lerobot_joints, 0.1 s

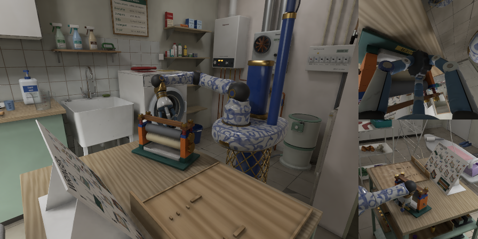R joints 102 82 92 108 -51 81 -111, 374 -207 109, 10 52 -85, -43 79 43, 25, tips 0 -17 148, 18 14 150, -18 13 149. Torso joints 570. Base. Camera 1005 517 444, -66 -69 -30, -72 69 1
{"j1.pos": 102.5, "j2.pos": 81.6, "j3.pos": 92.2, "j4.pos": 108.0, "j5.pos": -50.6, "j6.pos": 81.0, "j7.pos": -111.1, "grip.pos": 18, "thumb_x.pos": 0.0, "thumb_y.pos": -17.0, "thumb_z.pos": 147.9, "index_x.pos": 18.4, "index_y.pos": 13.9, "index_z.pos": 149.7, "middle_x.pos": -18.2, "middle_y.pos": 12.5, "middle_z.pos": 148.9, "t1.pos": 569.5, "forward.pos": 0.0, "left.pos": 0.0, "turn_left.pos": 0.0}

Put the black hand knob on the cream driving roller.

{"j1.pos": 100.5, "j2.pos": 83.9, "j3.pos": 91.3, "j4.pos": 93.8, "j5.pos": -49.8, "j6.pos": 85.3, "j7.pos": -120.8, "grip.pos": 8, "thumb_x.pos": 0.0, "thumb_y.pos": -6.6, "thumb_z.pos": 143.5, "index_x.pos": 14.4, "index_y.pos": 9.1, "index_z.pos": 147.9, "middle_x.pos": -14.9, "middle_y.pos": 7.2, "middle_z.pos": 147.2, "t1.pos": 569.6, "forward.pos": 0.0, "left.pos": 0.1, "turn_left.pos": 0.0}
